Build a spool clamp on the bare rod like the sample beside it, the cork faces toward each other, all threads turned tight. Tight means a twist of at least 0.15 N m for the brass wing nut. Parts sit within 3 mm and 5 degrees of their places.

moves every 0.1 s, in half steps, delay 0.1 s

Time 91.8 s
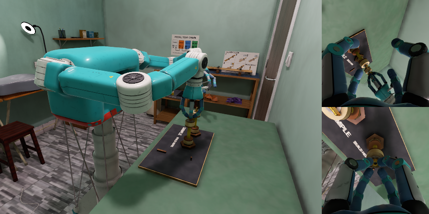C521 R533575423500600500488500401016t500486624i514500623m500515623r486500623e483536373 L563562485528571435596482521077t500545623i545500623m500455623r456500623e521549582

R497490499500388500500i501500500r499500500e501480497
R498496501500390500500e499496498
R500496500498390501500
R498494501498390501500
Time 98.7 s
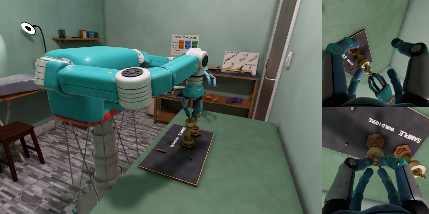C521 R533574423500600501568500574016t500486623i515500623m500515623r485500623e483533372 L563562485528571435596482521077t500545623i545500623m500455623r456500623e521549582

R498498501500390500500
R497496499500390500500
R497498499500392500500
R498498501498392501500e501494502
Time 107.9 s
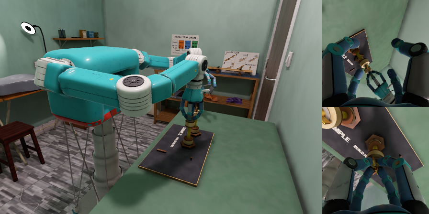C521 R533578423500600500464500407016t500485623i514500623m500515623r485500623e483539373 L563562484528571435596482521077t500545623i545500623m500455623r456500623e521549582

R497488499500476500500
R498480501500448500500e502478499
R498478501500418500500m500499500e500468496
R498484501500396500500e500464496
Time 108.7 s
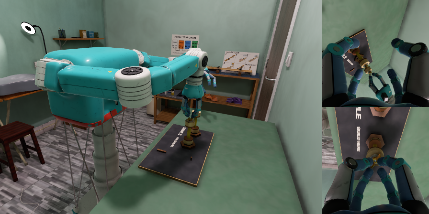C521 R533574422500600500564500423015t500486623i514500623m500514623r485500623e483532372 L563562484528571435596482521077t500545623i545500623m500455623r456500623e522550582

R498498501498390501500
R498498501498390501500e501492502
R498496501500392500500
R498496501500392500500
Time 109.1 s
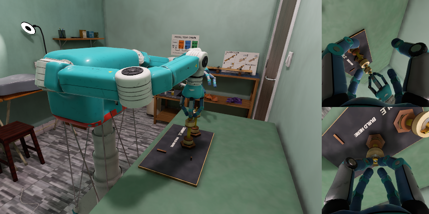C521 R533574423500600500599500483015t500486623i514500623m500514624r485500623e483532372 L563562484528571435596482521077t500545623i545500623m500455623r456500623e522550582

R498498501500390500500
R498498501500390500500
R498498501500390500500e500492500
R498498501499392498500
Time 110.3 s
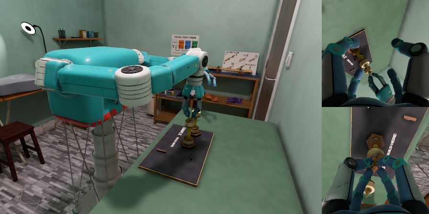C521 R533574423500600500437500578015t500486623i514500623m500514624r485500623e482531372 L563562484528571435596482521077t500545623i545500623m500455623r456500623e521549582

R498504501499396498500
R497512499498412501500
R498514501500464500500
R498512501500520500500
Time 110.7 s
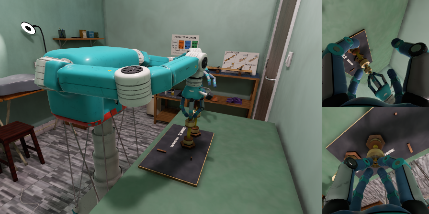C521 R533576423500600500401500515015t500486623i514500623m500514624r485500623e482532372 L563562484528571435596482521077t500545623i545500623m500455623r456500623e521549582

R498506501500568500500
R498500501500596500500e500498500
R500498500500608500500
R499496498500610500500
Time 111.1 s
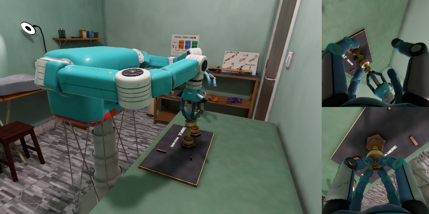C521 R533578423500600500415500552015t500486623i515500623m500514624r485500623e482533372 L563562484528571435596482521077t500545623i545500623m500455623r456500623e521549582

R498498501502610499500
R498498501501610497500
R498496501500610500500r500500501
R498496501500608500500e501496502
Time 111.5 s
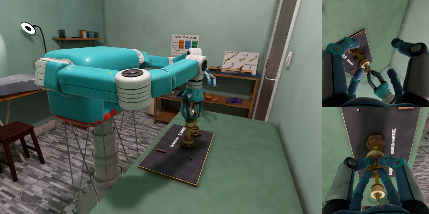C521 R533578423500600500479500598015t500486623i515500623m500514624r485500623e482533371 L563562484528571435596482521077t500545623i545500623m500455623r456500623e521549582

R498498501500608500500i500500501
R497498499500608500500r501500500
R498498501502610499500
R498498501502610499500i499500500
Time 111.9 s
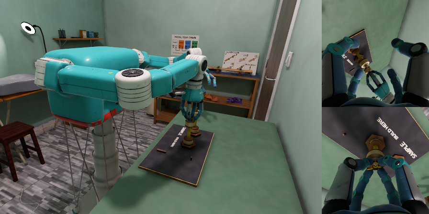C521 R533578423500600500555500583015t500486623i515500624m500514624r485500624e482534372 L563562485528571435596482521077t500545623i545500623m500455623r456500623e521549582

R498498501500610500500
R498498501500610500500i499500499r501500499e501500502
R498498501500610500500
R497498499502610499500i499500499
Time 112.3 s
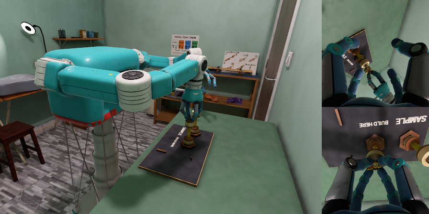C521 R533578423500600500598500518015t500486623i515500624m500514624r485500624e482534372 L563562485528571435596482521077t500545623i545500623m500455623r456500623e521549582

R498498501502610499500
R500496500500602500500
R498496501500566500500
hold
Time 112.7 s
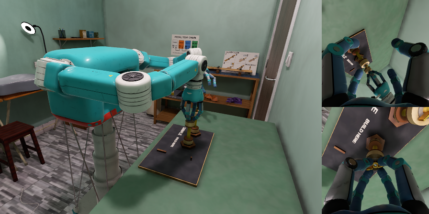C521 R533578423500600500578500438015t500486623i515500623m500514624r485500623e483536372 L563562484528571435596482521077t500545623i545500623m500455623r456500623e521549582

hold
hold
R498498501500536500500i498500499e499494498
R498498501500574500500
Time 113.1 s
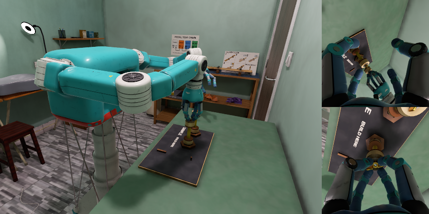C521 R533578423500600500575500434015t500486623i515500623m500514624r485500623e482536372 L563562484528571435596482521077t500545623i545500623m500455623r456500623e521549582

R500496500500588500500
R500498500500588500500
R498498501500590500500r502500499
R498496501502592499500
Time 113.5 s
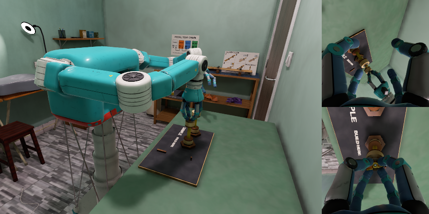C521 R533578423500600500527500404015t500486623i515500623m500514624r485500623e483536372 L563562485528571435596482521077t500545623i545500623m500455623r456500623e521549582

R498496501501590497500
R497498499499584498500
R498498501500554500500
Rr503500499
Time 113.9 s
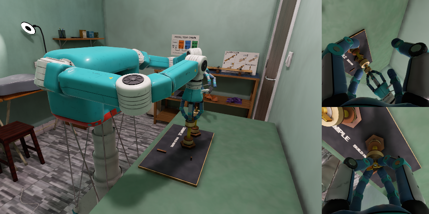C521 R533578423500600500458500409015t500486623i515500623m500514624r485500623e483538372 L563562485528571435596482521077t500545623i545500623m500455623r456500623e521549582

hold
hold
R497488499500478500500i497500499
R497480499500450500500e502480499
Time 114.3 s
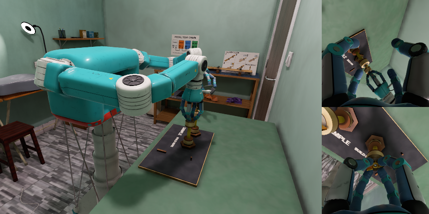C521 R533578423500600500455500411015t500486623i515500623m500514624r485500623e483538372 L563562484528571435596482521077t500545623i545500623m500455623r456500623e521549582

R498478501500420500500
R498484501497398499500i499500500r501500500
R498490501498400501500i501500501r499500501
R498494501500412500500
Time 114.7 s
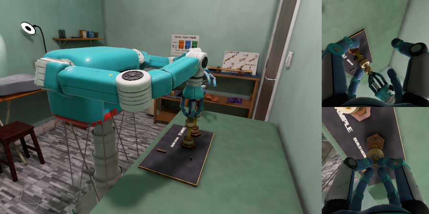C521 R533575423500600500508500400015t500486623i513500622m500514624r487500622e483535372 L563562485528571435596482521077t500545623i545500623m500455623r456500623e521549582

R498496501500418500500i501500500
R498498501500420500500i501500500r499500500
R498498501500420500500
R498500501500418500500
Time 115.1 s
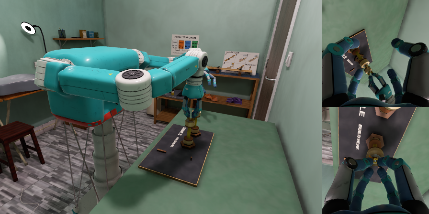C521 R533574423500600500565500424015t500486623i514500623m500514624r486500623e483534372 L563562484528571435596482521077t500545623i545500623m500455623r456500623e521549582

R499506498500414500500e498498497
R500512500500418500500
R498512501500464500500
R498512501500518500500
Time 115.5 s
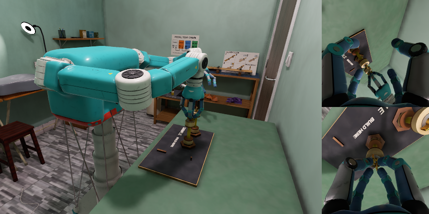C521 R533576423500600500598500479015t500486623i515500623m500514624r485500623e482535372 L563562484528571435596482521077t500545623i545500623m500455623r456500623e521549582

R498506501500548500500
R498500501500560500500
R498498501500564500500
R498498501500564500500m500500499
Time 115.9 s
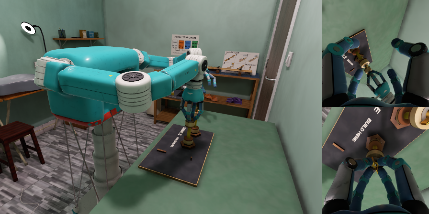C521 R533578423500600500587500452016t500485623i515500623m500515624r485500623e482536372 L563562484528571435596482521077t500545623i545500623m500455623r456500623e521549582

R498498501500564500500t500500501e499500498
R498498501499564498500m500499499
R498498501499564498500
R498498501500564500500
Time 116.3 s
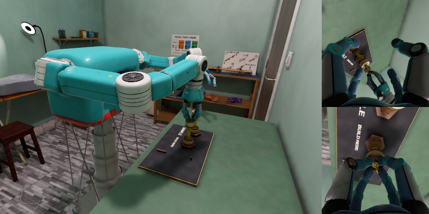C521 R533578423500600500556500417017t500485623i515500623m500516623r485500623e483536372 L563562484528571435596482521077t500545623i545500623m500455623r456500623e521549582

R500498500500566500500m500498499
R499498498500562500500
R499498498500540500500m500497499
Rt500500499
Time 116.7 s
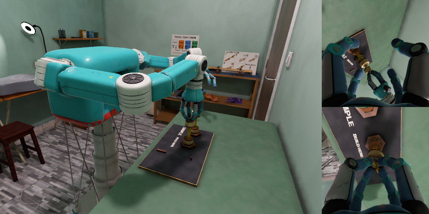C521 R533578423500600500510500401018t500485624i515500623m500516623r485500623e483537372 L563562485528571435596482521077t500545623i545500623m500455623r456500623e521549582

hold
Rm500496499
R498498501500500500500t500496500i504500500m500501499r496500500
R498496501500488500500t500487499i513500500m500511499r487500500
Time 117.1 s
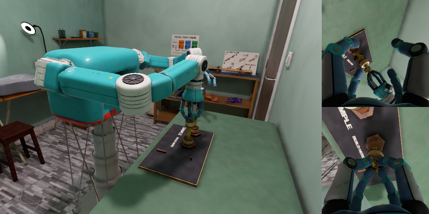C521 R533578423500600500508500400018t500484623i515500623m500515623r485500623e483537372 L563562485528571435596482521077t500545623i545500623m500455623r456500623e521549582

R498492501500474500500t500477499i520500500m500522498r481500500
R498482501500468500500t500477498m500524498
R497472499499470498500t500489500m500514500
R493458488502478495500t500500501m500504501r495500500e490476478
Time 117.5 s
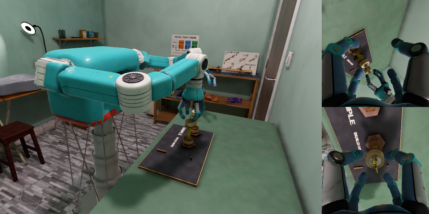C521 R533575422500600500529500404062t500461622i533500623m500536622r467500623e483535372 L563562485528571435596482521077t500545623i545500623m500455623r456500623e521549582

R487450468505480488500
R477458435509470474500t500504501m500498501
R466472404510460465500
R460482389509454458500m500499500
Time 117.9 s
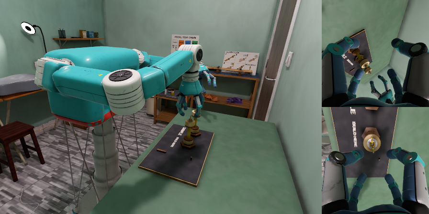C521 R530567413513599505545499411058t500465623i535500623m500536623r466500623e477533362 L563562485528571435596482521077t500545623i545500623m500455623r456500623e521549582

R458484390505452456500m500499500
R460486394501454453500
R462486393498456453500
R464488392496458452500
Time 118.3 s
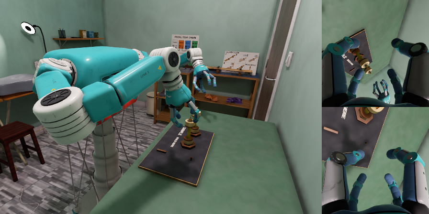C521 R523564389542589517569481431056t500466623i535500623m500535623r465500623e452538337 L563562485528571435596482521077t500545623i545500623m500455623r456500623e521549582

R464488396491460452500e346504447
R470488414491468459500
R478490437491478468500
R490494466495488482500
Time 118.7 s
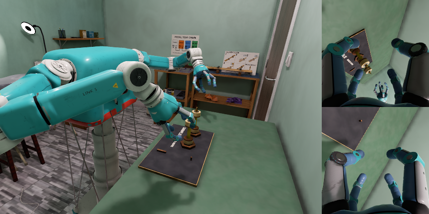C521 R516562368564572527574452453056t500466623i535500623m500535623r465500623e417540325 L563562484528571435596482521077t500545623i545500623m500455623r456500623e521549582

hold
R500498500
hold
hold
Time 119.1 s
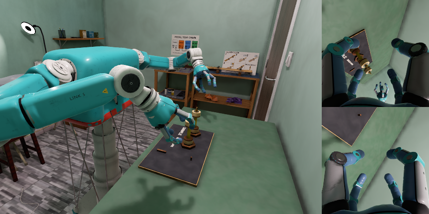C521 R516562366565571527574449455056t500466623i535500623m500535623r465500623e415540325 L563562485528571435596482521077t500545623i545500623m500455623r456500623e521549582

hold
hold
hold
hold
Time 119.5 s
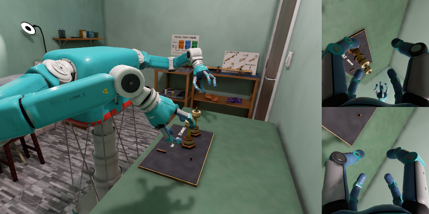C521 R516562366565571527574450455056t500466623i535500623m500535623r465500623e415540325 L563562485528571435596482521077t500545623i545500623m500455623r456500623e521549582

hold
hold
hold
hold
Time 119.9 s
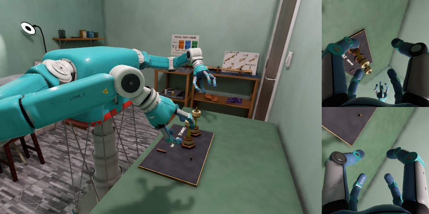C521 R516562366565571527574450455056t500466623i535500623m500535623r465500623e415540325 L563562485528571435596482521077t500545623i545500623m500455623r456500623e521549582

done
